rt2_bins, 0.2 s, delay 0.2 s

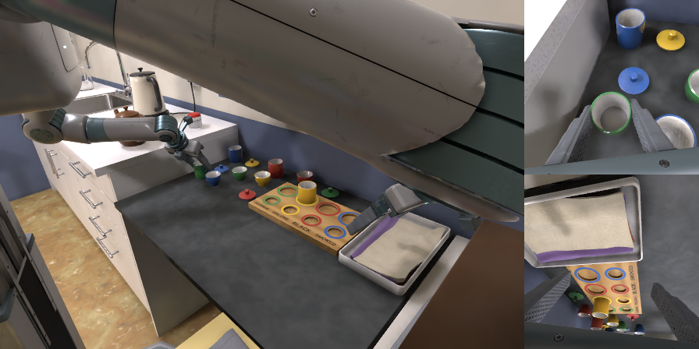R 650 -180 913, 0 60 -80, -100 0 0, 128. L 412 503 827, 45 41 -79, 67 -74 0, 56. Base. Camera 187 -599 1331, 36 82 -45, 91 -42 -4

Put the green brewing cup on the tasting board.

0 128 128 128 128 128 128 1 129 128 141 129 128 127 150 128 128 128
